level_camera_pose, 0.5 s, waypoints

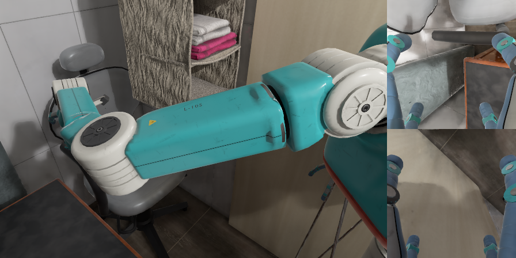R 478 666 620, 0 100 7, -75 -4 66, 126, tips 0 -73 123, 72 0 123, 0 72 123, -72 0 123. L -351 434 633, -35 78 51, 93 37 7, 113, tips 0 64 123, 63 0 123, 0 -63 123, -63 0 123. Camera 1438, 0 57 82, 100 0 0
R620666405500600507425496566126t500500500i500500500m500500500r500500500 L412609408465578551593537507113t500500500i500500500m500500500r500500500

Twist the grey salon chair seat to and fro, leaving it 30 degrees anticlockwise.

R619696405 L412639408
